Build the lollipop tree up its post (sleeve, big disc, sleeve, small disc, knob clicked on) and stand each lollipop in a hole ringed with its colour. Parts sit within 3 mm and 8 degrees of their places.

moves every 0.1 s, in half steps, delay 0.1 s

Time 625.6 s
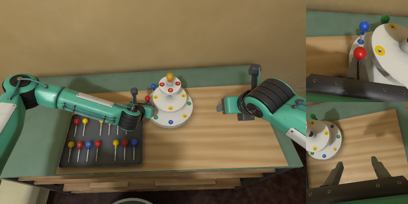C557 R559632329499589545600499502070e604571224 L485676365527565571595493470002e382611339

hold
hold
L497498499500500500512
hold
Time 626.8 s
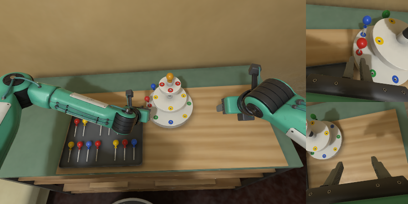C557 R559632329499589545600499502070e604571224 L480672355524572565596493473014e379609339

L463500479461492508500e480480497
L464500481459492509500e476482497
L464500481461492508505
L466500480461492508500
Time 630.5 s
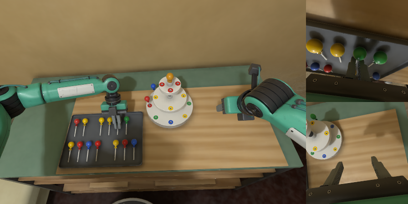C557 R559632329499589545600499502070e604571224 L448685338502583445600500503003e362618334

L499496498
L499472498502500499500
L503448498506502499500
L513440499518506499500
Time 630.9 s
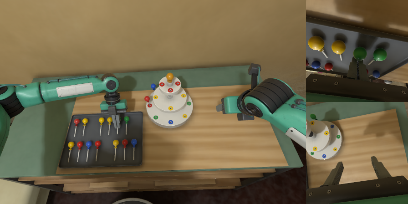C557 R559632330499589545600499502070e604571224 L448682338502584445600499503002e362617334

L523450501527510499500
L531468503533512498500
L532486505535514497500
L532496505537514496500
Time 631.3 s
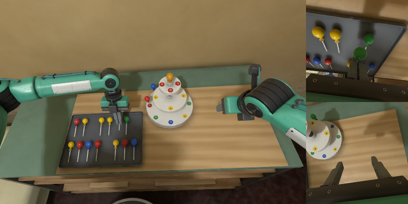C557 R559632329499589545600499502070e604571224 L453674338500593463600498496002e362611335

L531496506536514494500e516478507
L531496503535514492500
L531496503535514492500
L532496505536514491500
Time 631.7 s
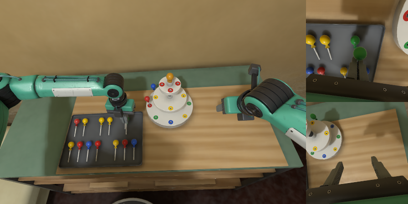C557 R559632329499589545600499502070e604571224 L460673340502599487599496485002e366606336

L532494505534514491500
L527494503527512492500
L519496501519508494500
L509498500511504496500
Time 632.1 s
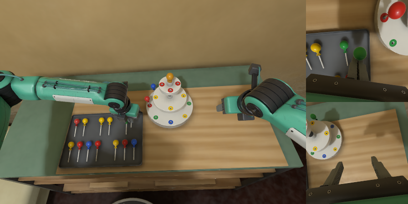C557 R559632329499589545600499502070e604571224 L466672341508599509597495475002e369605337

hold
L497498499
hold
L499498498
L504498500506504499500
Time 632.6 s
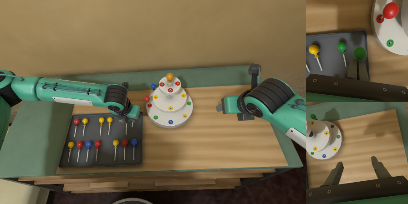C557 R559632329499589545600499502070e604571224 L467672341509599512596494473002e370605337

L513496499513508495500
L523494501522510490500
L531492503530512488500e511498503
L534492504533516486500e515496503
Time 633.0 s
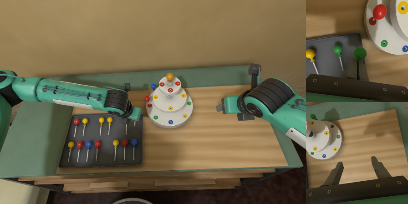C557 R559632329499589545600499502070e604571224 L471672341514596522594493468002e370605338

L536490503532516484500
L535490501532516484500
L535490501531516483500
L534490504530516484500
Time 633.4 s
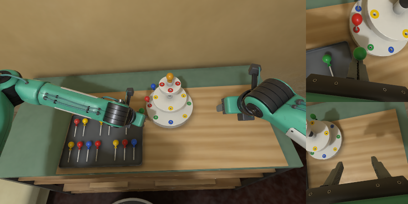C557 R559632329499589545600499502070e604571224 L479670342528587541589492455002e373605338

L535490506530514484500
L537492509527514483500
L540498514524514485500e512518500
L538504527517510489500e514514501
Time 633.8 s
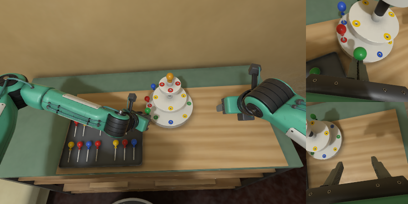C557 R559632329499589545600499502070e604571224 L486669343543573553583492445002e375609338

L534510532510506492500e519514501
L519508522505502497500
L506502506
hold
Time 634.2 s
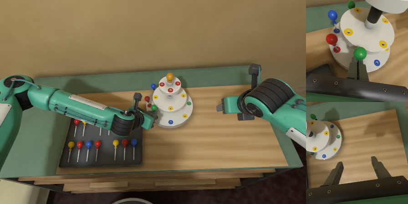C557 R559632330499589545600499502070e604571224 L493671348548568556580492441002e378612338

hold
L497500499
L497504499
L497508499
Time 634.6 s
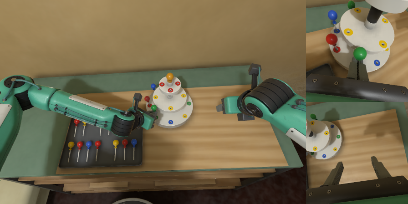C557 R559632329499589545600499502070e604571224 L492671348548567556580492441002e378612338

L499508498
L498510497
L498510497
L497510499
